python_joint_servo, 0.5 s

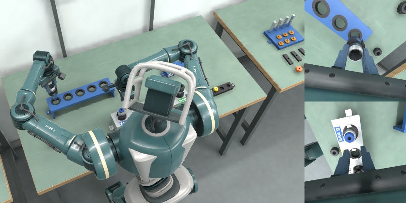R joints 93 21 -94 113 -88 86 -1, 356 -20 976, 0 0 -100, 100 6 0, 25. L joints 95 39 -98 72 -85 87 -121, 564 268 985, -1 0 -100, -45 89 1, 30. Torso joints 413. Base. Camera -484 335 2307, 49 -29 -82, -44 -89 6
right.servo_j([1.629, 0.362, -1.643, 1.973, -1.540, 1.502, -0.018])
right.gripper.move(0.025)
left.servo_j([1.664, 0.687, -1.714, 1.259, -1.476, 1.520, -2.111])
left.gripper.move(0.030)
torso.move(0.413)
base.move(0.000, 0.000, 0.000)

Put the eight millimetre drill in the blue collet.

right.servo_j([1.639, 0.678, -1.634, 1.976, -1.529, 1.535, -0.377])
left.servo_j([1.740, 0.657, -1.693, 1.522, -1.434, 1.563, -1.518])
left.gripper.move(0.022)
